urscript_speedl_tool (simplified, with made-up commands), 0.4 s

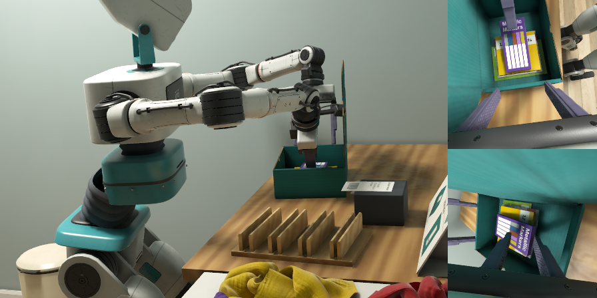R 201 480 1810, 11 80 59, -14 60 -79, 51. L 232 463 1996, -6 93 -35, -98 0 18, 100. Base. Camera 552, -2 23 97, 100 8 0

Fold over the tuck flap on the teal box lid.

right: speedl(in_tool([0.002, 0.028, -0.241, 0.06, -0.05, 0.13]), a=5)
right: rq_move(154)
left: speedl(in_tool([0.000, 0.000, 0.000, 0.00, 0.00, 0.00]), a=5)
left: rq_move(57)
set_base([0.000, 0.000, 0.000])
